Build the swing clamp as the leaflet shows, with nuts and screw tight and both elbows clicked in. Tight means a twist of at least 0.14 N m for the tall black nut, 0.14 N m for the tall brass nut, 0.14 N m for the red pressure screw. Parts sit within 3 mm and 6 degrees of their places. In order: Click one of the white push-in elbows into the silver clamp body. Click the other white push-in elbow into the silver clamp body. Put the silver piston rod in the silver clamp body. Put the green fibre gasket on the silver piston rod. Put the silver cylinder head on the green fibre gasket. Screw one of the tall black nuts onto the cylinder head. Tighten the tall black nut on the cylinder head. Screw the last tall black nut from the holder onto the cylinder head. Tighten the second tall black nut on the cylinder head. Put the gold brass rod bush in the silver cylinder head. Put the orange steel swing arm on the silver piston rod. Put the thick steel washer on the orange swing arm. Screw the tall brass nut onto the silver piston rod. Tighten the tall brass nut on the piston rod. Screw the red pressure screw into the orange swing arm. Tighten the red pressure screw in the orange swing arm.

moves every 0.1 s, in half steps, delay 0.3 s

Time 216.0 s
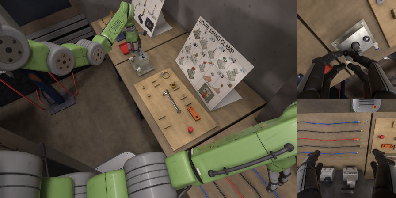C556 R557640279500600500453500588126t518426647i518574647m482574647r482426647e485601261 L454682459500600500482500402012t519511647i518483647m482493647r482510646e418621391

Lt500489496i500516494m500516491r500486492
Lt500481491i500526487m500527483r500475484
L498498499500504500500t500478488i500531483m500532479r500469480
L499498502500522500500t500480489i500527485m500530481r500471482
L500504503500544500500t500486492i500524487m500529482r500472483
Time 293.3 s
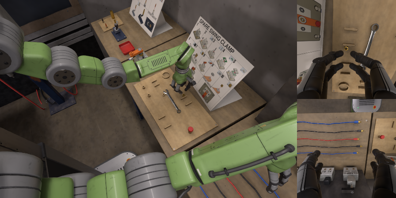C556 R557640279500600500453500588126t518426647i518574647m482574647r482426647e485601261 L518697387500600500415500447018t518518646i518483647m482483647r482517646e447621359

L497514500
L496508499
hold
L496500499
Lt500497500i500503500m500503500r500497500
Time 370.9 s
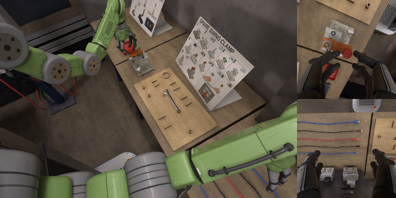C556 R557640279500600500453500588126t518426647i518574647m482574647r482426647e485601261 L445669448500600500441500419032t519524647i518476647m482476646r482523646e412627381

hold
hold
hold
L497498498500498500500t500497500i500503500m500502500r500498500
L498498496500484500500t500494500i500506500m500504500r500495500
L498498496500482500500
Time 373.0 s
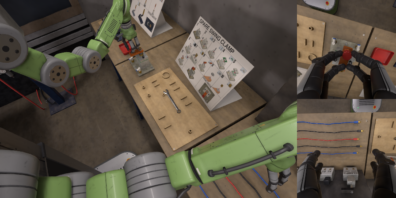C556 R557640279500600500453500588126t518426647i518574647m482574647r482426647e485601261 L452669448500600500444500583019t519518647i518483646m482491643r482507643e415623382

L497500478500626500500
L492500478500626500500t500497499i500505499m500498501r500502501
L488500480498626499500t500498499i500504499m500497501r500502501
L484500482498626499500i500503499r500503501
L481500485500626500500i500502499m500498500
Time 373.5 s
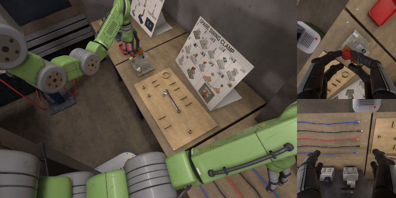C556 R557640279500600500453500588126t518426647i518574647m482574647r482426647e486601261 L452669443500600501550499587019t519517647i518482647m482485645r482513645e414622378

L479500491500626500500i500503499r500501500
L478498496499626502500t499495498i500506498m500502499r500498499
L480498500499626502500t499493497i500508497m500505498r500495498
L482498504500620500500t500495498i500507498m500504499r500496499
L485498503500590500500t500499499i500502499m500499500r500501500
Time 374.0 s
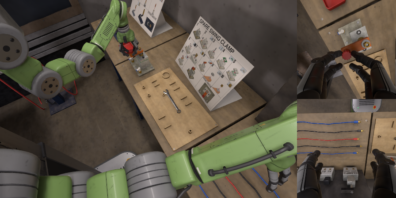C556 R557640279500600500453500588126t518426647i518574647m482574647r482426647e485601261 L449669441500600500600500493021t519518647i518482647m482483646r482515646e411620374

L489498501500550500500t500501500i500499500m500496501r500504501
L499498494500478500500t500502500i500498500m500495501r500505501
L509498489500414500500t500502500i500498500m500495501r500505501
L514500488500380500500t500503500i500497500m500496501r500504501
L518500494500374500500t500504500i500496500m500496500r500505500
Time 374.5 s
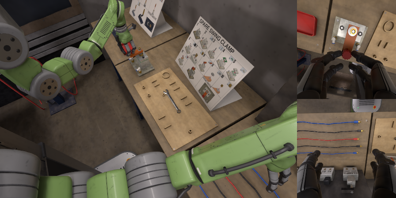C556 R557640279500600500453500588126t518426647i518574647m482574647r482426647e485601261 L446670442500600500569500427022t519519647i518481647m482484645r482514645e410616374

L517500498500374500500m500498500
L519498502502374501500i500498500r500504500
L516498505500374500500m500499501
L513498510500374500500m500498501r500502501
L510498513501374498500
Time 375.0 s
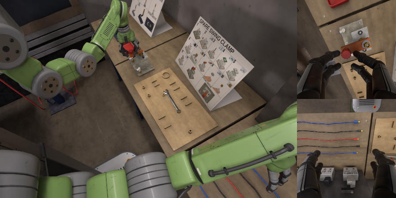C556 R557640279500600500453500588126t518426647i518574647m482574647r482426647e485601261 L450670441500600500597500523031t519524647i518476647m482479646r482521646e412620375

L509498515501376498500
L503498515500376500500
L499498517500374500500
L495498516500374500500
L490498515500374500500
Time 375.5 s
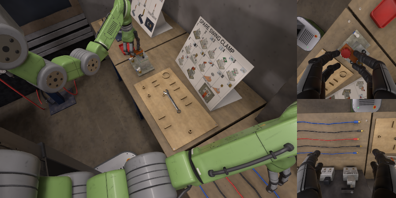C556 R557640279500600500453500588126t518426647i518574647m482574647r482426647e485601261 L453670444500600500523500597032t519524647i518476647m482477646r482523647e414622378

L488496516500374500500
L486498512500374500500
L482498506500374500500
L479498504500374500500
L479498501500376500500
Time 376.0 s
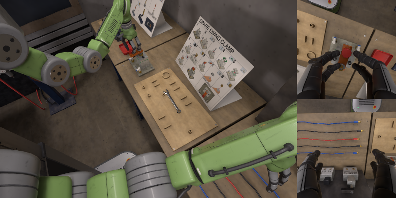C556 R557640279500600500453500588126t518426647i518574647m482574647r482426647e485601261 L451670449500600500416500554032t519524647i518476647m482477646r482523647e415623383

L479498494500376500500
L480498490500374500500
L483498486500374500500
L485498483500374500500
L488498483500382500500
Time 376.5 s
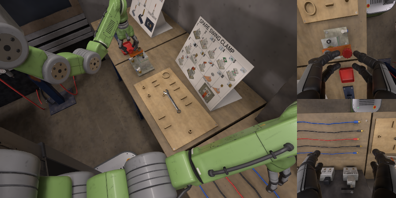C556 R557640279500600500453500588126t518426647i518574647m482574647r482426647e485601261 L447670449500600500409500459032t519524647i518476647m482477646r482523647e413625383

L494498488500424500500
L498498493500470500500
L498498499
hold
L498498499500498500500t499497500i500504500m500502500r500497500
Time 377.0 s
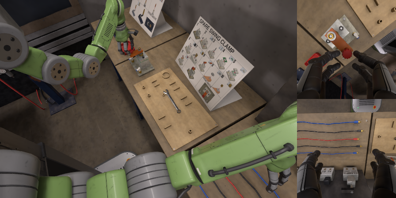C556 R557640279500600500453500588126t518426647i518574647m482574647r482426647e485601261 L444670446500600500475500403032t519524647i518476647m482477646r482523647e411629380

L498498496500484500500t499495500i500506500m500505500r500495500
L499498494500482500500t500495500r500495500
L500498500500528500500t500495500i500504500m500505500r500496500
L503498510500586500500t500497499i500506498m500504499r500495499
L506498515500618500500t500492497i500513495m500511496r500489496
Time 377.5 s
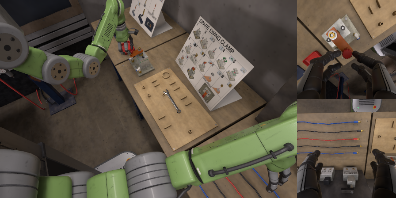C556 R557640279500600500453500588126t518426647i518574647m482574647r482426647e485601261 L444670446500600500483500401024t518520647i518480647m482480646r482519647e411629380

L512498514500624500500t500489495i500518492m500514493r500485493
L515498510500626500500t500490496i500515494m500510496r500490495
L516496505501626498500t500489496i500516494m500506498r500494498
L517496501501626498500t500490497i500515495m500502500r500498500
L517496495501626498500
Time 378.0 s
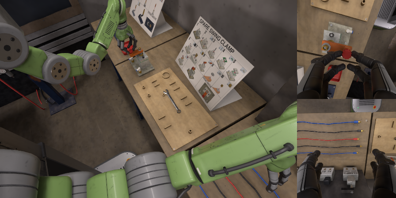C556 R557640279500600500453500588126t518426647i518574647m482574647r482426647e485601261 L446670449500600500416500445020t519518646i518482646m482493642r482507642e412627382

L517498491500626500500t500491497i500514495m500501500
L517498488500626500500t500492498i500513496m500500501r500500501
L514498485500626500500t500493498i500511497m500498501r500502501
L511498483500624500500t500494498i500509497m500497501r500503501
L508498481500624500500t500495498i500507497m500496501r500504501
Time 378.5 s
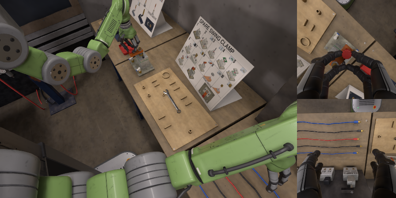C556 R557640279500600500453500588126t518426647i518574647m482574647r482426647e485601261 L451670449500600500414500551020t519518646i518482646m482493643r482507642e415624383

L503498477501626498500t499496499i500505499m500495502r500505502
L497498478501626498500
L493498479500626500500t499495499i501507498m500499501r500501501
L489498481499626502500
L488498483500626500500i501507498m500499500
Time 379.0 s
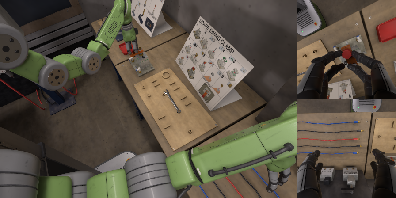C556 R557640279500600500453500588126t518426647i518574647m482574647r482426647e485601261 L453670445500600500508500600021t519519647i518482647m482488645r482512645e415622380

L485498486500626500500t500497499i501505498m500498500r500502500
L480498490500626500500m500497501
L479498494500626500500t500498499i501504499r500503501
L478498498500626500500i501504499
L480498502500626500500t500497499i501506498m500501500r500499500
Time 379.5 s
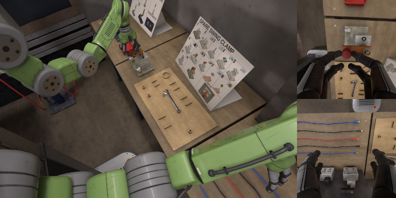C556 R557640279500600500453500588126t518426647i518574647m482574647r482426647e485601261 L450670441500600500596500527021t518519647i518481647m482486645r482513645e412620375

L482498506500620500500i500505498r500499499
L487498507500592500500t500499500i500502500m500501500r500499500
L493498502500550500500t500501500i500499500m500499500r500501500
L501498496500478500500t500502500i500498500m500498500r500502500
L510500490500414500500t500502500i500498500m500496500r500503500
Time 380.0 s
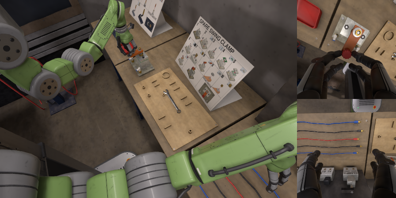C556 R557640279500600500453500588126t518426647i518574647m482574647r482426647e485601261 L446670442500600500573500432022t518519647i518481647m482485646r482514645e410617374

L516500490500382500500t500503500i500497500m500496500r500504500
L517498491500374500500t500504500i500496500m500494501r500507501
L517498498500374500500t500502500r500506501
L517498501500374500500i500499499m500496500
L516498505500374500500r500503500
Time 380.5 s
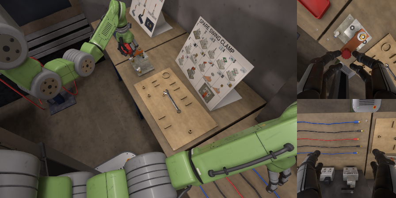C556 R557640279500600500453500588126t518426647i518574647m482574647r482426647e485601261 L448670441500600500598500478028t518522647i518478647m482482646r482517646e410619374

L515498510500374500500r500502500
L512498514500374500500m500499500
L508498516500374500500
L502498517500374500500
L498498516500376500500
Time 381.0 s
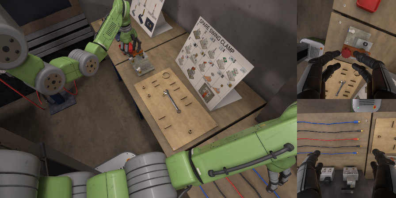C556 R557640279500600500453500588126t518426647i518574647m482574647r482426647e485601261 L452670442500600500562500578031t518524647i518477646m482477646r482523646e413621377

L495498516500376500500
L490498515500374500500
L489498514500374500500
L486498512502374501500
L482498506500374500500
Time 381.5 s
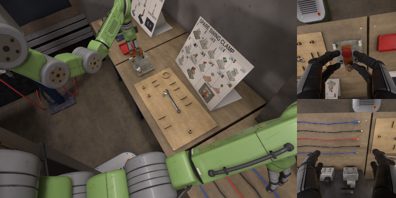C556 R557640279500600500453500588126t518426647i518574647m482574647r482426647e485601261 L453670447500600500458500591031t518524647i518477646m482477646r482523646e415623381

L479498504500374500500
L479498501500374500500
L481498495500376500500
L480498490500376500500
L481498485500374500500
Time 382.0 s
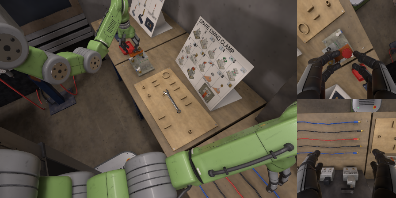C556 R557640279500600500453500588126t518426647i518574647m482574647r482426647e485601261 L448670450500600500400500491031t518524647i518477646m482477646r482523646e414625383

L485498483500374500500
L488498483500380500500t500496499i500502500m500502500r500498500
L493498487500408500500t500494499i500505500m500504500r500496500
L497500490500450500500t500494499m500504500r500496500
L502498501500522500500t500496500i500505500m500504500r500495500
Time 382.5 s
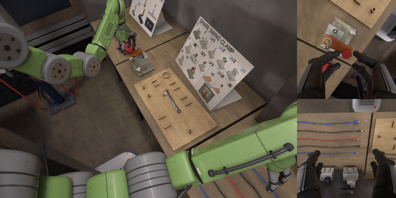C556 R557640279500600500453500588126t518426647i518574647m482574647r482426647e485601261 L445670447500600500463500407030t518523647i518477646m482477646r482523646e411629380

L504498511500586500500t500498499i500503499m500503499r500497499
L508498516500620500500t500494498i500511496m500509497r500490497
L512498514500626500500t500488495i500518492m500516493r500485493
L514498508500626500500t500488495i500519493m500515494r500485494
L515496504500626500500t500486495i500519493m500511496r500489496
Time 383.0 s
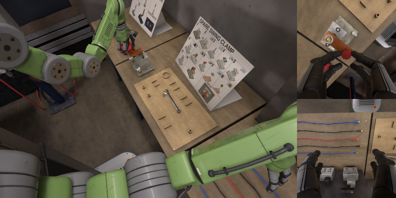C556 R557640279500600500453500588126t518426647i518574647m482574647r482426647e485601261 L445670447500600500448500415022t518518646i518480647m482482646r482518646e412629380

L517496501501626498500i500518494m500505499r500495499
L518496496501626498500t500488496i500516494m500504499r500496499
L519498492501624498500t500490496i500514495m500502499r500498499
L517498488500626500500t500491497i500511496m500499500r500501500
L514498485500626500500t500493498i500509497m500498501r500503501
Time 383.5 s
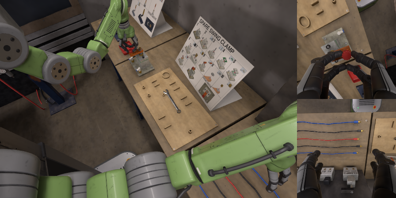C556 R557640279500600500453500588126t518426647i518574647m482574647r482426647e485601261 L449670450500600500400500509019t519517646i518483646m482494642r482506642e414625383

L512500481500626500500i500508497m500497501
L509500479500624500500t500493498i500507498r500503502
L504500478500624500500m500497501
L500498477500626500500t499494498r500502501
L496498479500626500500m500498501
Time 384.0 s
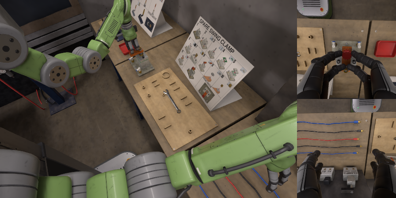C556 R557640279500600500453500588126t518426647i518574647m482574647r482426647e485601261 L453670447500600500464500593020t519518646i518482646m482491643r482509643e415623381

L490500480500626500500t499495498i501507498r500502500
L486498482498626499500
L484498485498626499500i501506498
L481498488500624500500t500494498i501507498r500499500
L479498491500626500500t500492497i501509497m500502499r500498499
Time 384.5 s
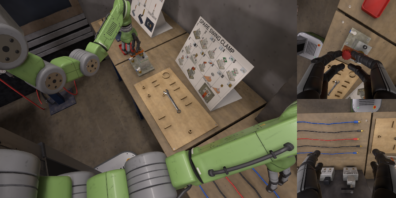C556 R557640279500600500453500588126t518426647i518574647m482574647r482426647e485601261 L452670442500600500568500573020t518518646i518482647m482489644r482511644e414622377

L478498496500626500500i501509497r500497499
L479498501500626500500i501509497
L481496505500620500500t500494498i501507498r500499500
L483496505500592500500t500498499i500502499m500499500r500501500
L490496503500558500500t500501500i500499500r500502500
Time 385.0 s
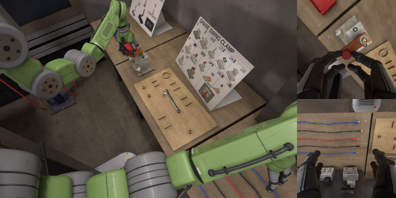C556 R557640279500600500453500588126t518426647i518574647m482574647r482426647e485601261 L448670441500600500596500472020t519518646i518482647m482490643r482510644e411619374

L494496501500526500500t500501500i500499500m500498501r500503501
Lt500502500i500498500m500497501r500503501
Lt500502500i500498500m500496501r500504501
Lt500504500i500496500m500495500r500504500
Lt500503500i500497500m500493501r500507501
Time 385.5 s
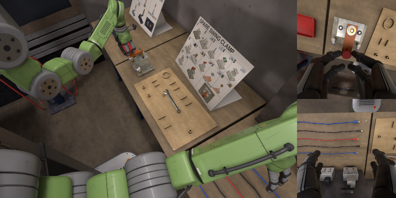C556 R557640279500600500453500588126t518426647i518574647m482574647r482426647e485601261 L445670442500600500564500423024t519520647i518480647m482488644r482512644e410616374

Lm500493502r500507502
Lm500494502r500506502
L498500499m500496501r500504501
Lm500497501r500503501
Lr500502500
